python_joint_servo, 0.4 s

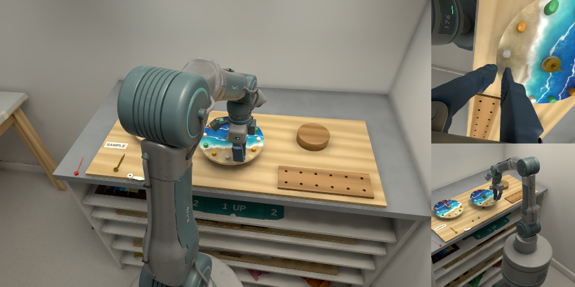R joints 10 7 118 -1 55 80, 443 -74 91, 0 -1 -100, 100 0 0, 13. Torso joints 50. Base. Camera -201 -171 789, 68 19 -71, 21 -98 -5
arm.servo_j([0.171, 0.129, 2.057, -0.014, 0.957, 1.404])
arm.gripper.move(0.013)
torso.move(0.050)
base.move(0.000, 0.000, 0.000)

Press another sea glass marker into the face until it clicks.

arm.servo_j([0.174, 0.136, 2.052, -0.011, 0.958, 1.400])
